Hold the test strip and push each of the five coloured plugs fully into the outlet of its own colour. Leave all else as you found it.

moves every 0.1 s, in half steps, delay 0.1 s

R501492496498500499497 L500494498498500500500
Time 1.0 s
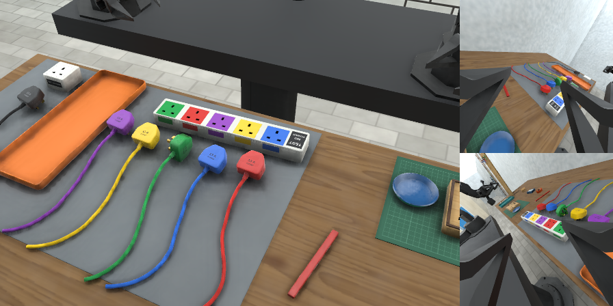C545 R451609468559524423419525447066 L574600389403514478478499597066

R501496485500496500500 L492502500497504497500
R501504469503492503500 L480516503497510486500
R498516435509482510500 L456542515493522471500
R495532398513470517500 L432568525491536455500
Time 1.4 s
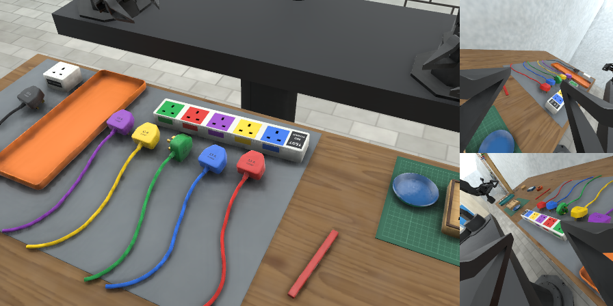C545 R451610466560526425421526445063 L572602390403517481480500598066

R489546371518458524500 L412588536487548441500
R479558359522450530500 L401602543486556434500
R474566354523446534500 L396608544485558430500
R471570351523444535500 L395610543482558428500
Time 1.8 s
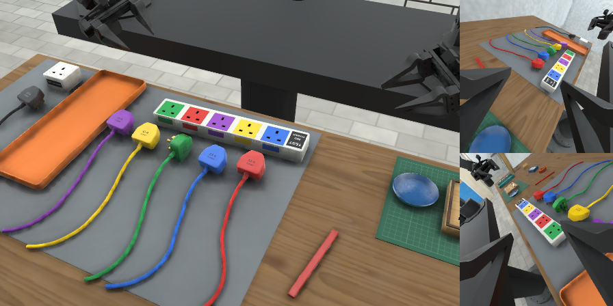C545 R449619444572544447433526431063 L557619397415551507512506599066

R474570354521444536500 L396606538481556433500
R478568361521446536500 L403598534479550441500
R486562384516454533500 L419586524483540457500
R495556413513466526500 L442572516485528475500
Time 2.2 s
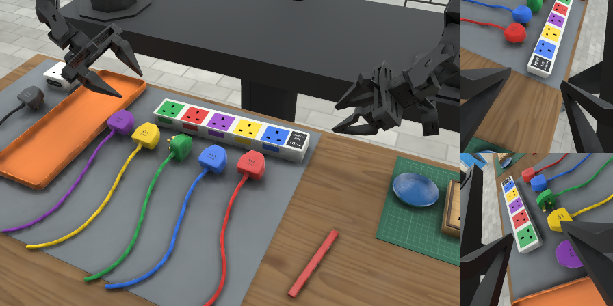C545 R446630424575561473448528419063 L544635404439576523538503592066

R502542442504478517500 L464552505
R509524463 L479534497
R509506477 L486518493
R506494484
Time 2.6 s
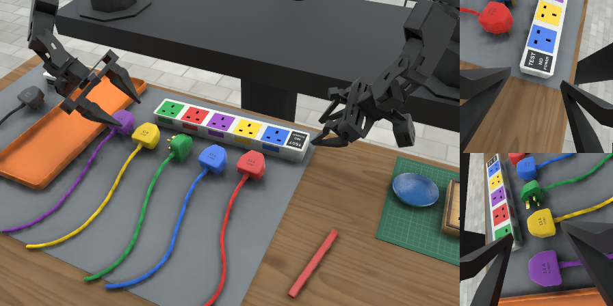C545 R446639416571569485455527415063 L539644406449582525547503588066

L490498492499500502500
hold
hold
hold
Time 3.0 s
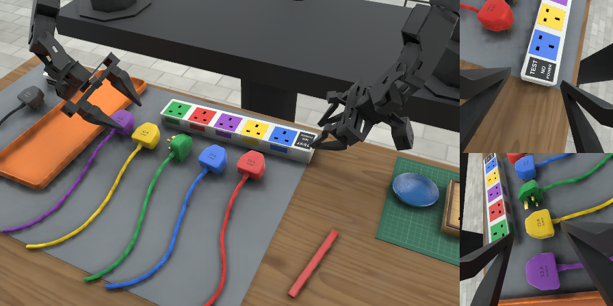C545 R446640415571569485455527415063 L539646406449582525547503588066

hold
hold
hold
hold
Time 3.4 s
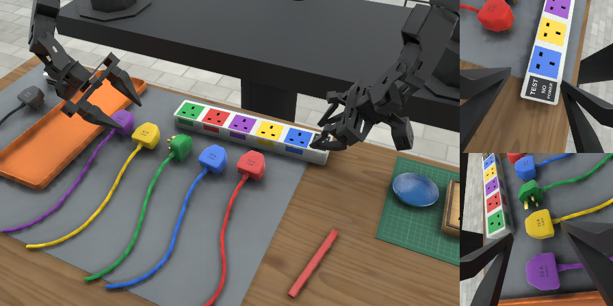C545 R446640415571569485455527415063 L539646406449582525547503588066

hold
L513482493
L535476491499502502500
L561472489498502500500
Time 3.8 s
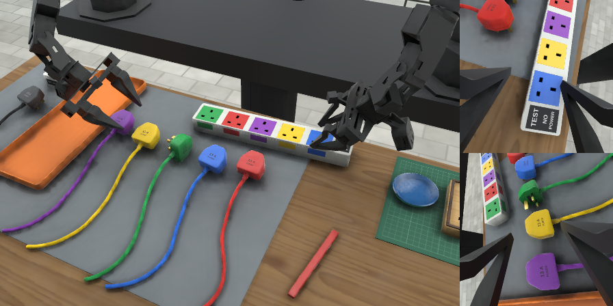C545 R446640415571569485455527415063 L540646406449582525547502588066

L573476488499502502500
L560496493500502502500
L537518501502502501500
L514524505
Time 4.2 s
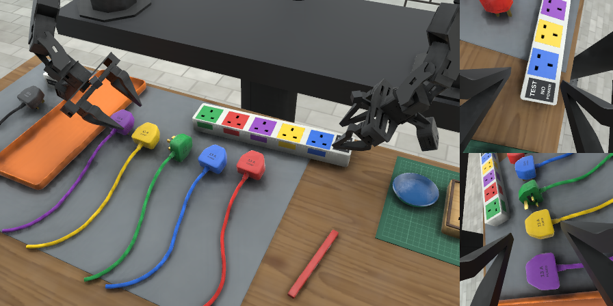C545 R446640415571569485455527415063 L550645404450582526548502588066

L502526508
L499516504
hold
L497502503500500500500
